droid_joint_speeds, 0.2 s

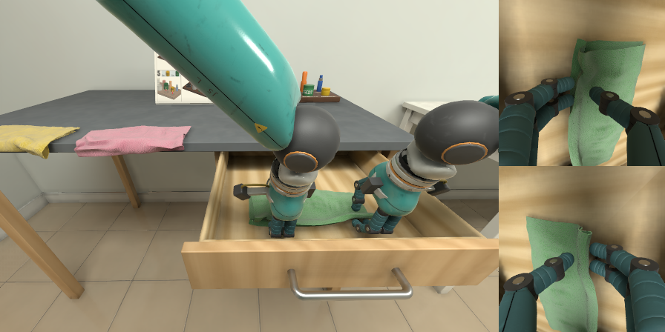R joints 62 58 -79 102 48 -58 -111, 496 -233 760, 38 1 -93, -93 -1 -38, 18, tips 0 -18 146, 12 17 147, -12 17 147. L joints 101 9 -119 77 -109 48 106, 489 -57 761, 40 1 -91, 91 1 40, 17, tips 0 18 145, 12 -17 146, -12 -17 146. Torso joints 484. Base. Head 0 32. Camera 198 0 1062, 85 0 -52, 0 -100 0

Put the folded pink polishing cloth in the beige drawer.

[0.02, 0.00, 0.00, -0.01, 0.09, -0.02, -0.05, 0.80, 0.000, -0.014, 0.000, 0.000, 0.013, 0.000, 0.000, 0.014, 0.000, -0.01, 0.02, 0.04, -0.04, 0.15, 0.00, -0.17, 0.80, 0.000, 0.015, 0.000, 0.000, -0.019, 0.000, 0.000, -0.012, 0.000, 0.000, 0.000, 0.000, 0.00, 0.00, 0.00]
